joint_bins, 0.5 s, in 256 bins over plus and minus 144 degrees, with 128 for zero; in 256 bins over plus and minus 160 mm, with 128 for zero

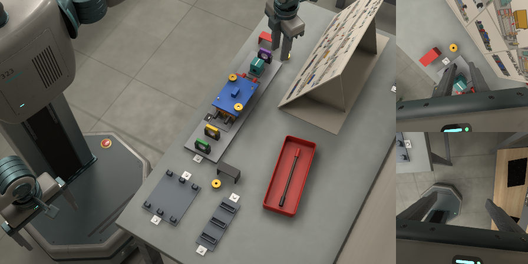R joints 97 50 -80 133 -77 98 -96, 436 -221 1025, 0 0 -100, 0 -100 0, 128. L joints 87 84 -81 100 91 -96 -91, 479 604 965, -1 -1 -100, 96 -29 -1, 37. Torso joints 677. Base. Camera 1054 -259 2198, -39 34 -86, 72 69 -5

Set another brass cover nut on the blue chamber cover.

128 128 128 128 128 128 128 255 124 129 127 125 127 133 140 75 128 128 128 128
